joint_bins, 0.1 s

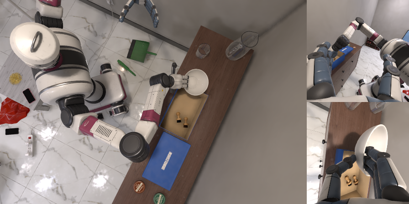R joints 131 42 51 112 -115 -54 104, 656 -221 1010, 64 -2 -76, 70 -40 60, 0, tips 0 -11 144, 23 11 147, 0 5 145, -23 8 147. L joints 146 31 33 90 42 -79 -13, 500 53 1268, -34 -94 -7, -94 33 12, 126, tips 0 76 145, 23 -74 147, 0 -74 147, -23 -74 147. Torso joints 185. Camera 420 -374 1964, 4 10 -99, 95 -32 0

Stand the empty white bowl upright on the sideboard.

123 118 128 108 136 132 113 0 128 128 128 128 128 128 128 128 128 128 128 128 128 128 128 128 128 128 128 255 128 128 128 128 128 128 128 128 128 128 128 128 128
